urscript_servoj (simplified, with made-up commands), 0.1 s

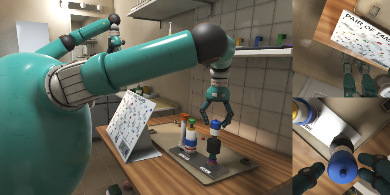R joints 107 82 -105 84 110 -79 83, 487 -430 217, 0 -1 -100, 43 -90 1, 45, tips 0 -31 145, 12 31 147, -12 31 147. L joints 116 55 -67 71 -72 115 -44, 492 192 442, 0 0 -100, 0 -100 0, 126, tips 0 75 145, 12 -74 147, -12 -74 147. Torso joints 483. Base. Camera -232 -680 463, 74 64 -21, 65 -76 1
right: servoj([1.8697, 1.4398, -1.8268, 1.4635, 1.9285, -1.3802, 1.4417])
right: rq_move(164)
right: set_thumb([0.000, -0.031, 0.145])
right: set_index([0.012, 0.031, 0.147])
right: set_middle([-0.012, 0.031, 0.147])
left: servoj([2.0198, 0.9669, -1.1729, 1.2327, -1.2535, 2.0030, -0.7613])
left: rq_move(0)
left: set_thumb([0.000, 0.075, 0.145])
left: set_index([0.012, -0.074, 0.147])
left: set_middle([-0.012, -0.074, 0.147])
set_torso([0.483])
set_base([0.000, 0.000, 0.0000])

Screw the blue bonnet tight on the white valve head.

right: servoj([1.8347, 1.4440, -1.7776, 1.4651, 1.9093, -1.3925, 0.9683])
right: rq_move(163)
right: set_thumb([0.000, -0.032, 0.145])
right: set_middle([-0.012, 0.031, 0.146])
left: servoj([2.0193, 0.9659, -1.1734, 1.2311, -1.2539, 2.0027, -0.7622])
